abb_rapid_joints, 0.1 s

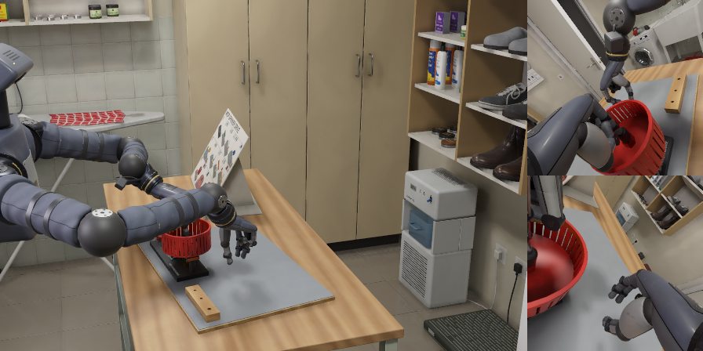R joints 82 46 -88 88 87 -50 -3, 615 -168 82, 1 0 -100, 71 71 0, 30, tips 15 24 124, 24 69 125, 6 70 125, -10 40 66, -21 39 60. L joints 72 24 -81 118 27 -70 69, 495 -75 128, 24 -24 -94, -83 46 -33, 0, tips 21 -44 80, 17 -50 125, 6 -44 75, -10 -40 67, -22 -39 60. Torso joints 684. Base. Camera 399 -1708 828, 18 93 -32, 98 -19 -1
T_ROB_R: MoveAbsJ [82.5,45.8,-87.5,88.4,86.6,-50.0,-3.1], vmax, fine, tool0;
T_ROB_R: g_MoveTo 30.4;
T_ROB_R: Set_thumb [15.5,24.1,124.3];
T_ROB_R: Set_index [23.9,69.4,125.4];
T_ROB_R: Set_middle [6.0,69.7,125.2];
T_ROB_R: Set_ring [-10.2,40.4,66.1];
T_ROB_R: Set_little [-21.2,39.4,59.8];
T_ROB_L: MoveAbsJ [71.7,23.5,-80.8,118.4,27.2,-70.1,69.0], vmax, fine, tool0;
T_ROB_L: g_MoveTo 0.0;
T_ROB_L: Set_thumb [20.6,-44.3,80.1];
T_ROB_L: Set_index [17.2,-49.9,125.2];
T_ROB_L: Set_middle [6.1,-43.6,74.7];
T_ROB_L: Set_ring [-9.8,-40.1,66.6];
T_ROB_L: Set_little [-22.5,-39.0,59.6];
Set_torso [684.0];
Set_base [0.0,0.0,0.0];

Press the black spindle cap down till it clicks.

T_ROB_R: MoveAbsJ [82.3,45.3,-87.4,87.1,87.4,-50.1,-4.2], vmax, fine, tool0;
T_ROB_R: g_MoveTo 30.3;
T_ROB_R: Set_thumb [15.8,24.4,124.4];
T_ROB_R: Set_middle [5.9,69.2,125.1];
T_ROB_R: Set_little [-20.9,39.4,59.9];
T_ROB_L: MoveAbsJ [70.1,23.2,-82.3,116.5,26.6,-68.9,68.7], vmax, fine, tool0;
T_ROB_L: Set_thumb [20.5,-44.4,80.1];
T_ROB_L: Set_index [17.5,-48.3,125.0];
T_ROB_L: Set_middle [6.0,-43.3,74.8];
T_ROB_L: Set_ring [-10.2,-39.4,67.2];
T_ROB_L: Set_little [-22.4,-39.2,59.9];
Set_torso [682.5];
